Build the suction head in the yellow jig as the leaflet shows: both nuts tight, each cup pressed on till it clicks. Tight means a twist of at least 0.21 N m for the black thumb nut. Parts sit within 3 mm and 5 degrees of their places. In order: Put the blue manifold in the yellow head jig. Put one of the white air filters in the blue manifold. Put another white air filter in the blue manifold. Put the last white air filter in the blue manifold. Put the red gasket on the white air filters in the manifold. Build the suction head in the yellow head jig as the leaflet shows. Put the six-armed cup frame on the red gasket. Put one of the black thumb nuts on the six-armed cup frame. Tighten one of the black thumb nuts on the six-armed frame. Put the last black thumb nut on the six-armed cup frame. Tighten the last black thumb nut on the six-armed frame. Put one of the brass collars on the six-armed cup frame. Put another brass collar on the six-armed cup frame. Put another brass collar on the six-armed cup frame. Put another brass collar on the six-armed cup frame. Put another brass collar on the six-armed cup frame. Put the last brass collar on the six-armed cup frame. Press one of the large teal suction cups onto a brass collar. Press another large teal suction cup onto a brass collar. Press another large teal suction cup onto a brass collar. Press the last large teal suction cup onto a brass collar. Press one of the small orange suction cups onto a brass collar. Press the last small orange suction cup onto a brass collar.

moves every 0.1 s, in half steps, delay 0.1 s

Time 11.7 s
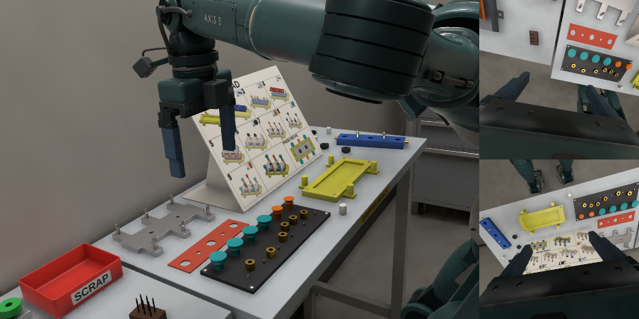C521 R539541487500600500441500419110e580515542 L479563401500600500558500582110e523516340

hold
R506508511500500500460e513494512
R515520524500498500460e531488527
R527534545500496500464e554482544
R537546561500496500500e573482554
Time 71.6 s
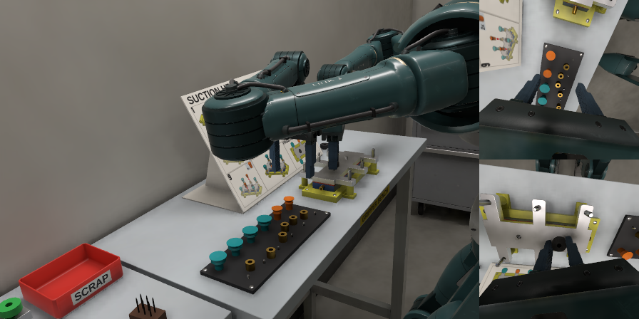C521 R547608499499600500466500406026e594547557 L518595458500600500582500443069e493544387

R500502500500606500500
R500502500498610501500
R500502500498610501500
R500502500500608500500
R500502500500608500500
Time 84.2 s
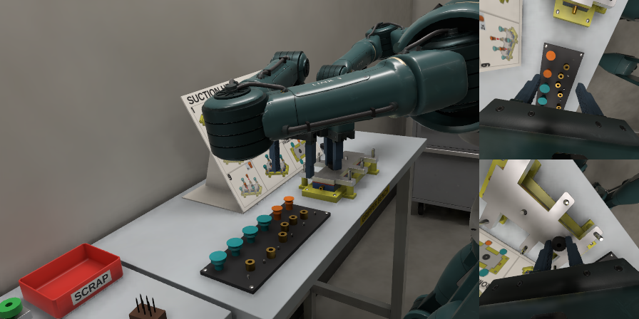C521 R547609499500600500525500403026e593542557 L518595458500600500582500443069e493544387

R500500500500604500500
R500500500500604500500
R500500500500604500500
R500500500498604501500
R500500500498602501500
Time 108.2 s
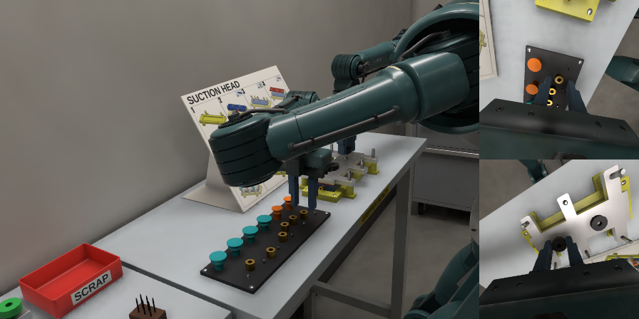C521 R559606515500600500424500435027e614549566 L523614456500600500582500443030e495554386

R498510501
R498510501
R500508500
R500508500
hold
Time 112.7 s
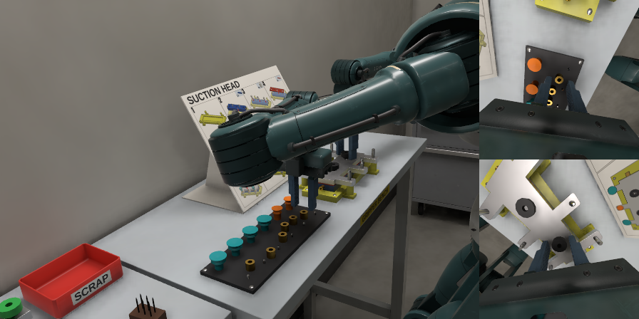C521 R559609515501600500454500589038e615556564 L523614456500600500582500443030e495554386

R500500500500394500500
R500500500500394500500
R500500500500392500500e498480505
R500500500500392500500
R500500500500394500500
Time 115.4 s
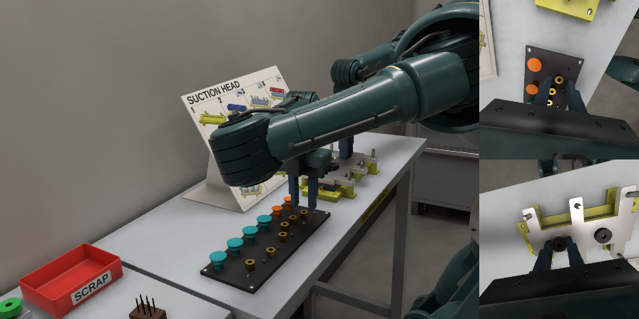C521 R559609515501600500436500423027e614550566 L523614456500600500582500443030e495554386

R500500500500606500500
R500498500500604500500
R500498500499604498500
R500498500499606498500
R500498500502608499500
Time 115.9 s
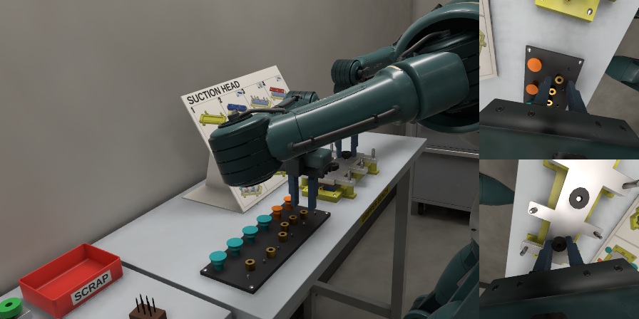C521 R559609515500600499401500513027e615552565 L523614456500600500582500443030e495554386

R500498500502606499500
R500498500499604498500
R500498500500606500500e502506499
R500498500500606500500
R500498500500606500500
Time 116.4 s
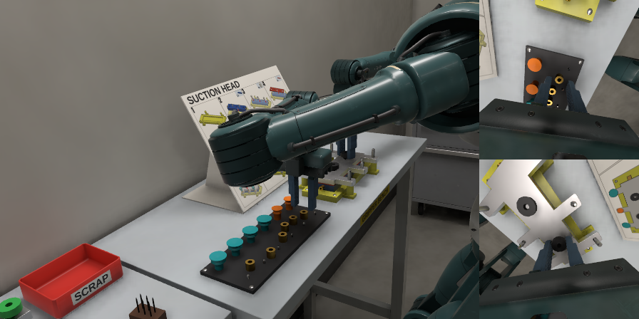C521 R559609515500600500459500591027e615556564 L523614456500600500582500443030e495554386

R500498500500606500500
R500498500500606500500
R500498500500606500500
R500498500500606500500
R500498500499606498500
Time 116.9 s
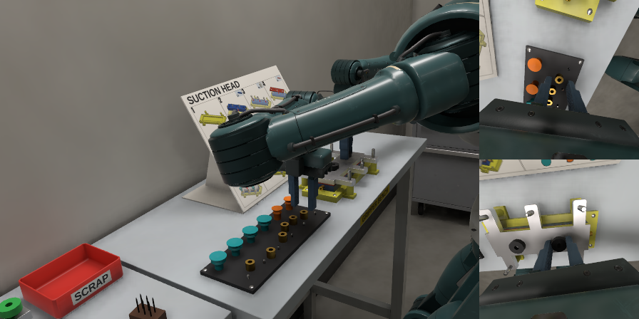C521 R559609515500600500556500583027e616560563 L523614456500600500582500443030e495554386

R500498500499606498500
R500498500500606500500e501510496
R500498500500606500500
R500498500499606498500
R500498500499600498515
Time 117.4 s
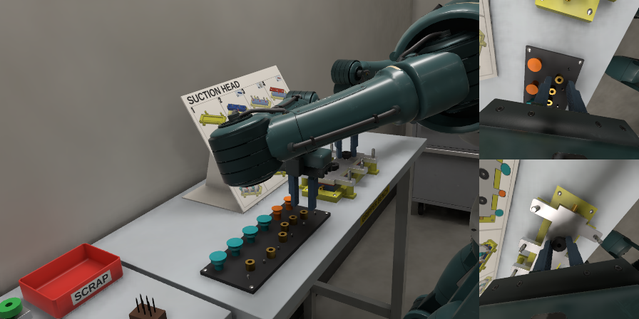C521 R559609515500600500600500497027e617565562 L523614456500600500582500443030e495554386

R500498500500562500511
R502500499502516499500
R500500500500460500500
R500500500500416500500
R500500500500398500500
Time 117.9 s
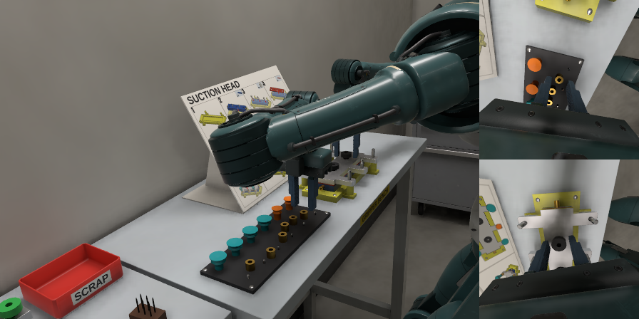C521 R559609515500600500593500463038e617566561 L523614456500600500582500443030e495554386

R500500500500392500500
R500500500500392500500
R500500500500394500500
R500500500500394500500
R500500500500394500500
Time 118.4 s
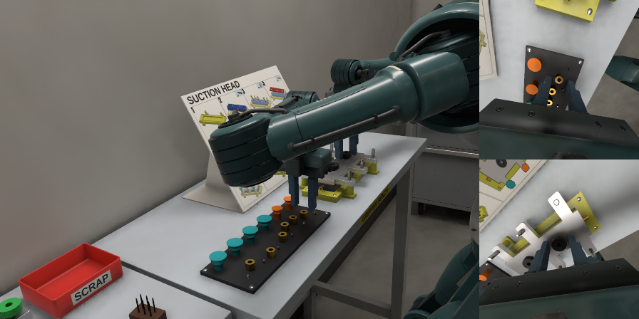C521 R559609515501600500581500559038e616562563 L523614456500600500582500443030e495554386

R502500499498394501500e500480506
R502500499498394501500
R500500500500392500500
R500500500500394500500
R500500500500394500500
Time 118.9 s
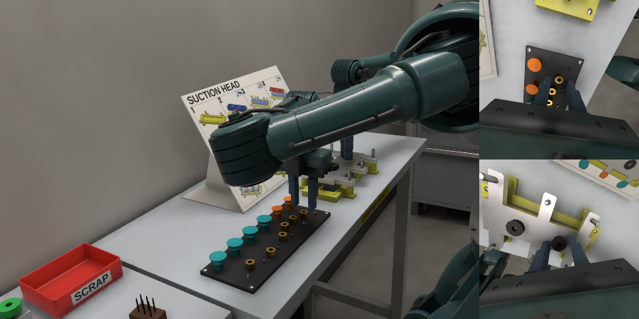C521 R559609515501600500492500600038e615557564 L523614456500600500582500443030e495554386

R500500500499394503500
R500500500498394501500
R500500500500394500500
R498498501500392500500e495480504
R500500500500392500500
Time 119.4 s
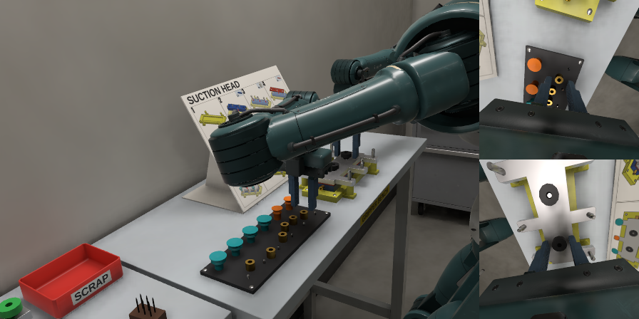C521 R559609515501600500411501546038e615554565 L523614456500600500582500443030e495554386

R500500500500394500500
R500500500500394500500
R500500500498394501500
R500500500498394501500
R500500500500394500500
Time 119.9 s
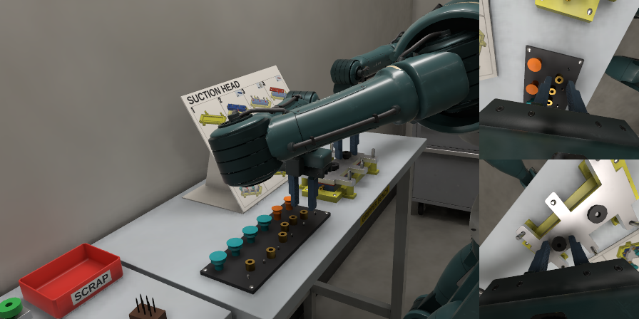C521 R559609515501600500415500448038e614550565 L523614456500600500582500443030e495554386

R500500500500392500500
R500500500500394500500
R500500500500394500500
R500500500500392500500e494482500
R500500500500402500462
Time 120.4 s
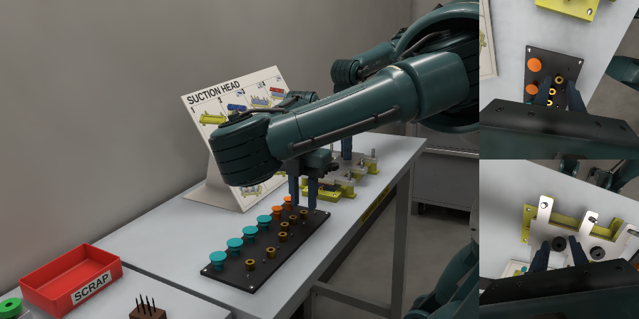C521 R559609515501600500499500400038e613547566 L523614456500600500582500443030e495554386

R500500500500440500500
R500502500500482500500
hold
hold
R500502500500546500500
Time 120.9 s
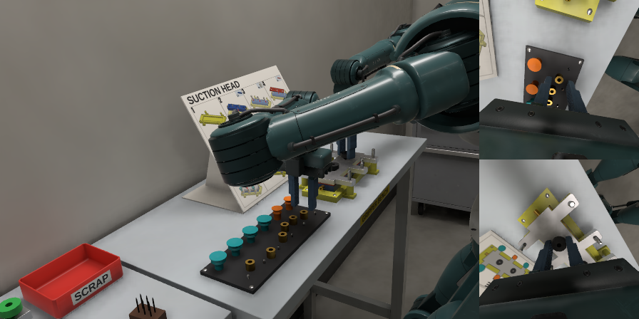C521 R559609515501600500544500410027e613545566 L523614456500600500582500443030e495554386

R500502500500592500500
R500502500500606500500
R500502500500606500500
R500502500500608500500
R500502500500608500500
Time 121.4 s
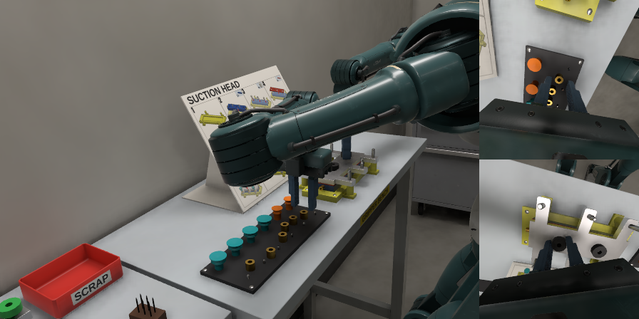C521 R559609515501600500482500402027e614548566 L523614456500600500582500443030e495554386

R500500500500608500500
R500500500500608500500e502506499
R500500500500606500500
R500500500500606500500
R500500500500606500500
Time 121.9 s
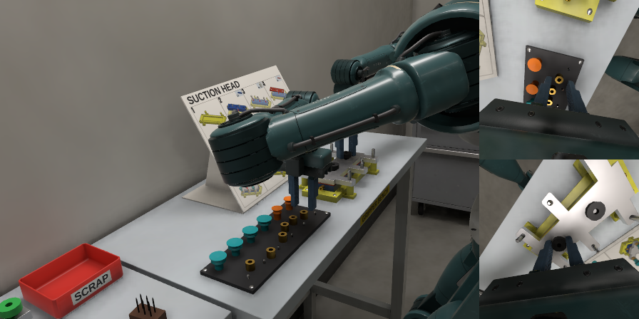C521 R559609515500600500404500473027e614551565 L523614456500600500582500443030e495554386

R500500500499606498500
R500500500499606498500
R500500500500606500500
R500500500500606500500
R500500500499606498500e499508498
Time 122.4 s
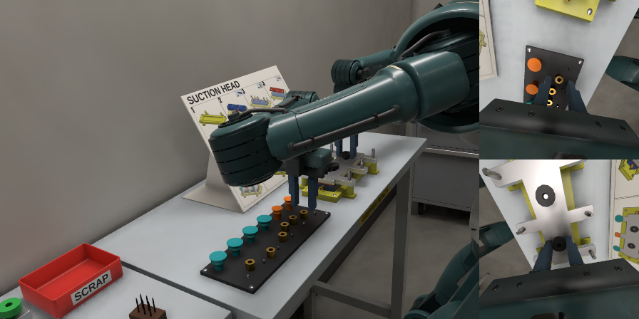C521 R559609515500600500426500568027e615555565 L523614456500600500582500443030e495554386

R500500500499606498500
R500500500499606498500
R500500500500606500500
R500500500500606500500
R500500500500606500500
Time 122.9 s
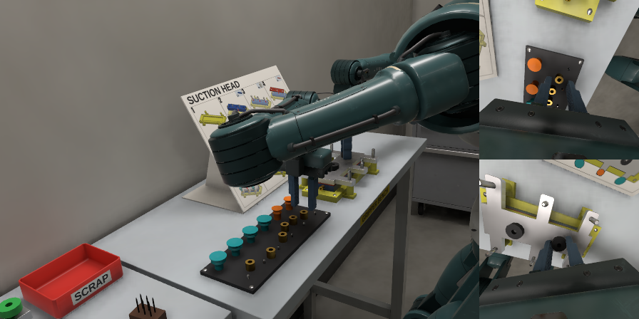C521 R559609515500600500519500598027e616558564 L523614456500600500582500443030e495554386

R500500500500604500500
R500500500499604498500
R500500500499606498500
R500500500500606500500e501510496
R500500500502606499500
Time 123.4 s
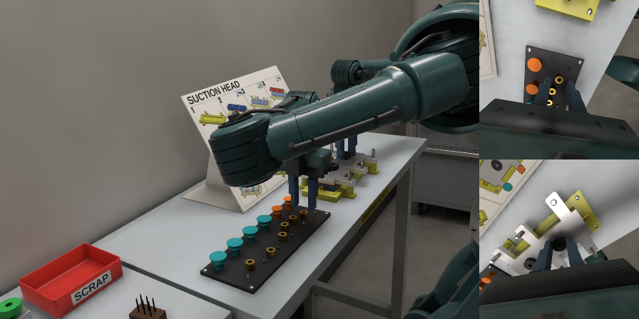C521 R559609515500600499593500536027e616563562 L523614456500600500582500443030e495554386

R500500500501606497500
R500500500499598498515
R500500500500562500511
R500500500500518500500
R500500500500460500500
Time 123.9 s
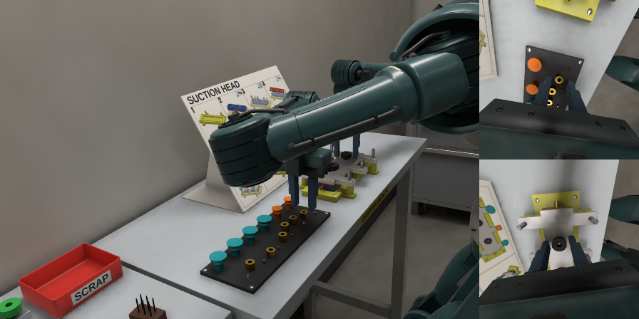C521 R559609515500600500588500452038e617567561 L523614456500600500582500443030e495554386

R500500500500414500500
R500500500500396500500
R500500500500394500500
R500500500500394500500
R500500500500394500500
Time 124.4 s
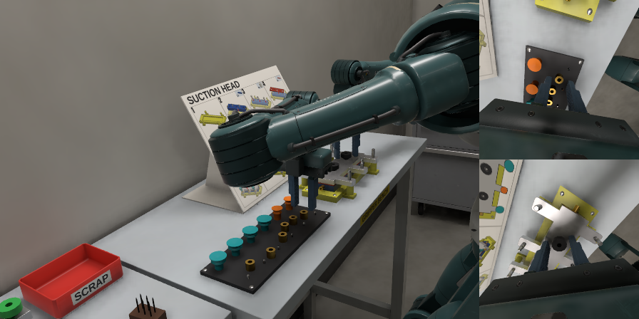C521 R559609515500600500598500522038e616564562 L523614456500600500582500443030e495554386

R500500500500394500500
R500500500500394500500
R500498500498394501500
R500500500498394501500e498478505
R500500500500392500500
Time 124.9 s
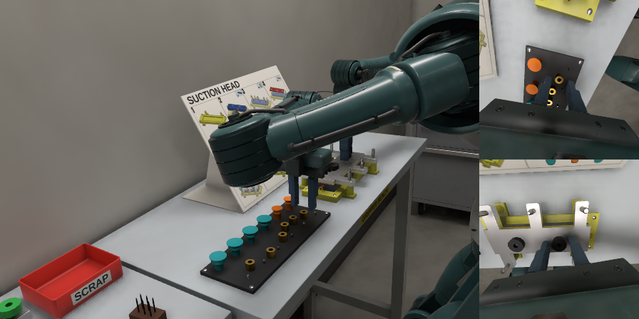C521 R559609515501600500533500594038e616560563 L523614456500600500582500443030e495554386

R500500500500394500500
R502500499500394500500
R501500502498394501500
R500500500498394501500
R500500500501394502500
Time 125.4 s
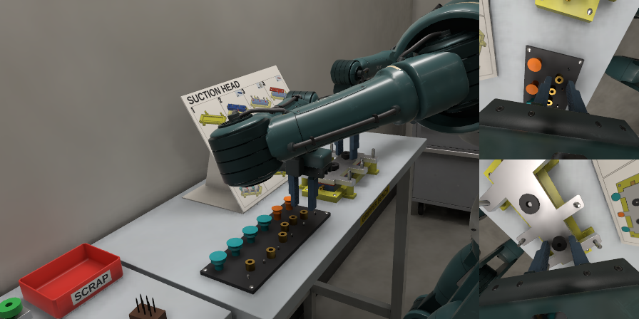C521 R559609515501600500436501577038e615555565 L523614456500600500582500443030e495554386

R500500500500394500500
R500500500500394500500
R500500500498392501500
R500500500500392500500e497482503
R500500500500394500500
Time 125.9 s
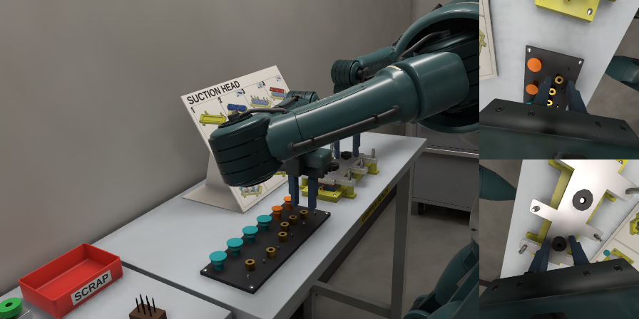C521 R559609515501600500401501486038e615552565 L523614456500600500582500443030e495554386

R500500500500394500500
R500500500500394500500
R500498500498394501500
R500500500498394501500
R500500500500394500500
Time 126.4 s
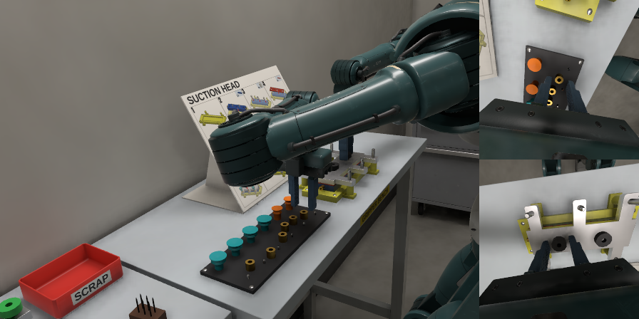C521 R559609515501600500460500408038e614548566 L523614456500600500582500443030e495554386

R500500500500394500500
R500500500500402500462
R500502500500442500500
hold
hold
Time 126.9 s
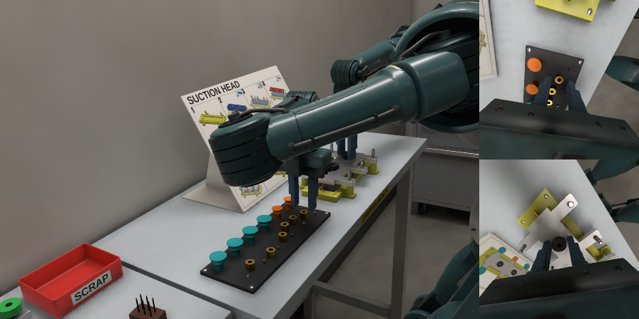C521 R559609515501600500544499410028e613546566 L523614456500600500582500443030e495554386

hold
hold
hold
R500500500500546500500e500498500
R500500500500590500500
R500500500500604500500
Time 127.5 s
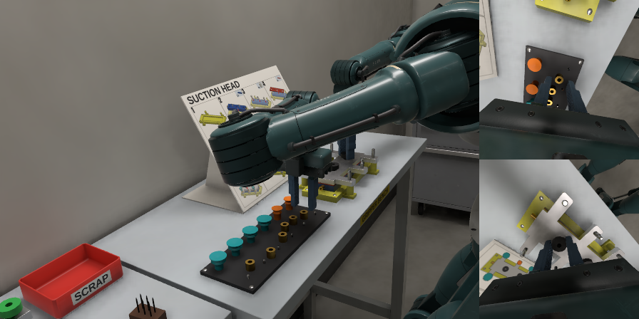C521 R559609515501600500522499402027e613546566 L523614456500600500582500443030e495554386

R500500500500606500500
R500500500502606499500
R500500500502606499500
R500500500500606500500
R500500500500606500500
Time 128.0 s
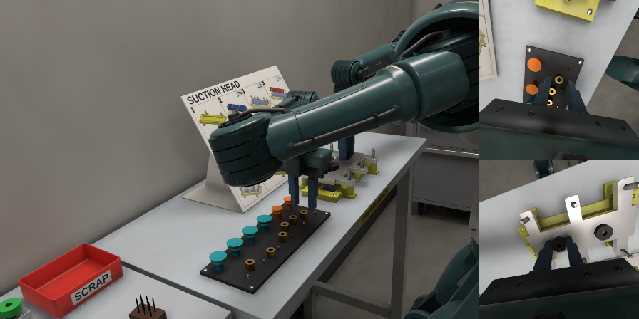C521 R559609515500600500429500430027e614549566 L523614456500600500582500443030e495554386

R500500500500606500500e499506498
R500500500499606498500
R500500500499604498500
R500500500500606500500
R500500500502606499500
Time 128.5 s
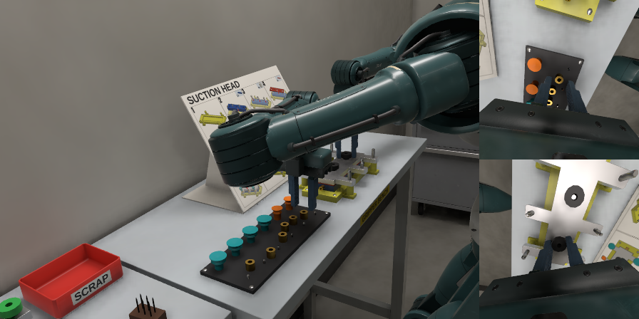C521 R559609515500600499401500513027e615552565 L523614456500600500582500443030e495554386

R500500500499606498500
R500500500499606498500
R500500500500606500500
R500500500500606500500
R500500500500606500500e501508497
